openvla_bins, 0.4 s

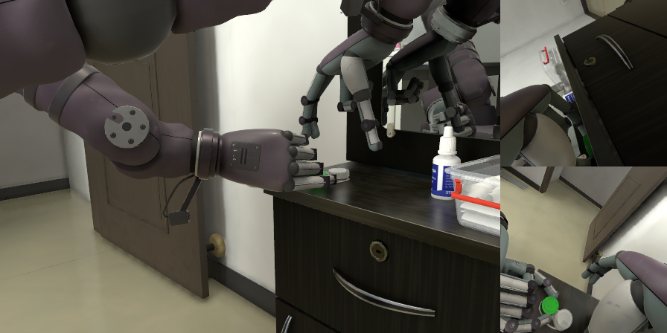R 128 -44 650, -2 98 21, -51 -19 84, 114, tips 15 -25 137, 24 110 141, 6 110 141, -9 32 70, -23 32 63. L 94 12 651, 74 4 67, -66 -12 74, 12, tips 15 -22 139, 16 -61 141, 7 -38 65, -9 -36 57, -23 -36 52. Camera 789, -4 -98 -21

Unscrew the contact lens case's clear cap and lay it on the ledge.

128 131 128 129 130 127 183 128 146 130 128 111 128 128 110 127 128 128 128 128 128 128 128 128 128 128 128 128 0 130 128 128 128 127 129 128 128 128 128 128 128 128 128 128
